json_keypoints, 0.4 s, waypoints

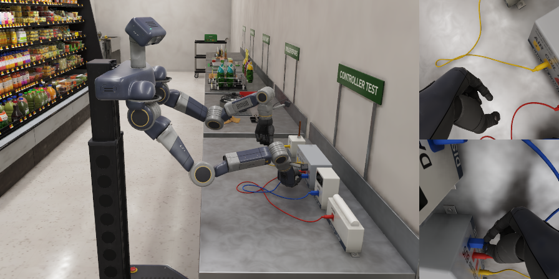R 698 -52 50, 63 76 -17, -17 -8 -98, 0, tips 12 44 124, 17 59 126, 6 45 63, -10 43 56, -22 42 51. L 591 86 128, 13 -54 -83, 7 -83 55, 11, tips 15 -28 125, 15 -65 126, 7 -44 74, -10 -41 66, -21 -39 60. Base. Camera 307 -1646 706, 1 95 -30, 100 0 1
{"right": {"points": [621.7, -142.9, 69.7, 699.3, -51.4, 59.6, 696.0, -52.9, 39.9], "thumb": [12.1, 43.6, 124.0], "index": [17.0, 59.0, 126.4], "middle": [6.3, 44.8, 62.7], "ring": [-9.8, 42.7, 55.6], "little": [-22.1, 42.0, 50.5]}, "left": {"points": [575.3, 150.1, 227.9, 592.4, 72.9, 136.4, 590.1, 98.9, 119.3], "thumb": [14.6, -28.4, 124.7], "index": [15.2, -65.4, 125.7], "middle": [6.5, -43.8, 74.0], "ring": [-10.0, -40.6, 66.4], "little": [-21.2, -38.7, 59.9]}, "base": [0.0, 0.0, 0.000]}

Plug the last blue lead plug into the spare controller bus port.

{"right": {"points": [624.9, -143.1, 70.3, 702.4, -51.4, 60.6, 699.1, -53.0, 40.5], "thumb": [16.4, 55.6, 119.1], "index": [18.3, 41.8, 119.4], "middle": [6.3, 44.8, 64.7], "ring": [-9.8, 41.7, 57.6], "little": [-22.1, 41.0, 51.5]}, "left": {"points": [578.0, 150.2, 226.2, 594.9, 72.8, 134.7, 592.5, 99.2, 117.4], "thumb": [14.6, -28.0, 124.7], "index": [15.1, -65.4, 125.7], "middle": [6.5, -43.9, 74.2], "ring": [-10.1, -40.6, 66.5], "little": [-20.9, -38.7, 59.9]}, "base": [0.5, 0.1, 0.001]}
